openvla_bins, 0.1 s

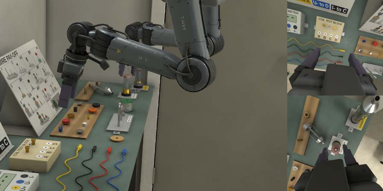R -75 -104 2163, -18 83 53, 90 -7 43, 50. L -236 9 1472, -26 92 29, 5 -28 96, 94. Base. Camera 641, 6 -96 -29

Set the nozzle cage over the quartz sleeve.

119 124 127 127 115 123 158 128 128 128 128 128 128 255 128 128 128
